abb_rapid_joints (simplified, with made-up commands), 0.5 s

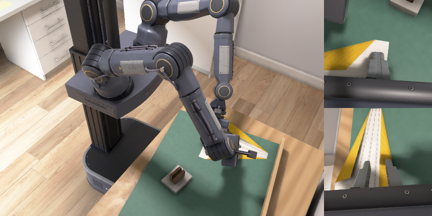R joints -5 64 -29 74 63 56 114, 608 -133 42, 18 64 -75, 31 -76 -58, 28. L joints -15 70 11 86 40 14 77, 499 -162 31, 11 -67 -73, -99 -16 0, 0. Torso joints 542. Base. Camera 687 -889 1039, -32 60 -74, 87 49 1
T_ROB_R: MoveAbsJ [-5.1,64.2,-28.9,74.1,62.6,55.6,114.5], v10, fine, tool0;
T_ROB_R: g_MoveTo 28.0;
T_ROB_L: MoveAbsJ [-14.6,70.2,10.8,86.0,39.9,14.3,77.4], v10, fine, tool0;
T_ROB_L: g_MoveTo 0.0;
Set_torso [542.0];
Set_base [0.0,0.0,0.0];

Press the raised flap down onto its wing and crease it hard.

T_ROB_R: MoveAbsJ [-4.3,62.6,-30.0,79.5,61.1,55.3,112.8], v80, fine, tool0;
T_ROB_R: g_MoveTo 30.0;
T_ROB_L: MoveAbsJ [-15.1,70.8,10.1,85.5,39.9,14.1,77.8], v20, fine, tool0;
Set_torso [540.5];
Set_base [0.2,0.0,0.0];
